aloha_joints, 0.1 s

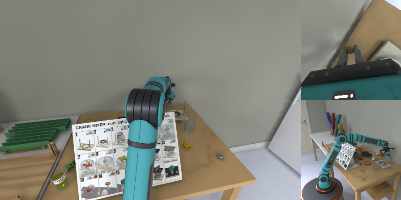R joints 8 23 83 -11 51 -153, 950 -158 851, 36 -20 -91, -50 -87 0, 20. Base. Camera -37 -81 1393, 88 7 -47, 7 -100 -1
[0.138, 0.399, 1.457, -0.198, 0.885, -2.664, 0.18, 0.000, 0.000, 0.000]

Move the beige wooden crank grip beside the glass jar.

[0.138, 0.389, 1.410, -0.190, 0.941, -2.678, 0.00, 0.000, 0.000, 0.000]
